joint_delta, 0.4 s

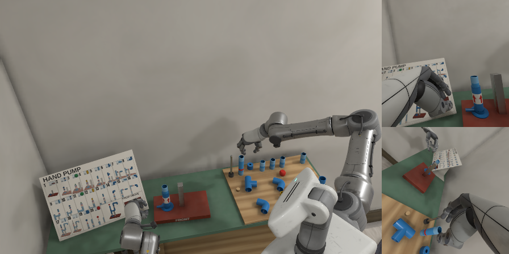R joints 75 86 -89 105 86 -29 -14, 683 -442 219, 23 -21 -95, 67 74 0, 34, tips 14 26 134, 26 76 136, 7 76 136, -11 43 71. L joints 31 29 -33 92 26 -27 45, 766 102 140, 37 -58 -72, -86 9 -51, 12, tips 16 -37 134, 26 -64 135, 6 -65 135, -11 -44 71. Torso joints 720. Base. Camera -209 504 1300, 67 -46 -58, -60 -80 -6

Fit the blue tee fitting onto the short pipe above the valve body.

R398444490457366586581513t499494500i500506500m500506500r500500500 L500500500500500500500501t500500500i500500500m500500500r500500499 B500500500
